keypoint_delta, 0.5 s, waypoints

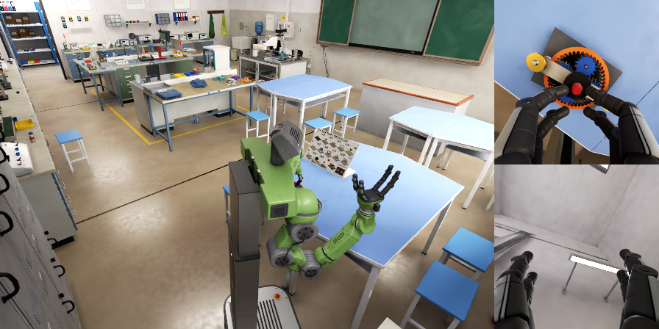R 464 539 824, -7 -99 -10, -96 9 -28, 126, tips 18 -74 147, 18 74 147, -18 74 147, -18 -74 147. L 341 1125 1619, 1 100 0, 93 -1 -36, 24, tips 18 20 147, 18 -20 147, -18 -19 146, -18 19 146. Base. Camera 1233, 0 51 86, 100 0 0

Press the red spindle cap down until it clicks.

R500500499501500500501500500t500500500i500500500m500500500r500500500 L500484500504500498496500501t500500500i500500500m500499500r500501500 B500500500
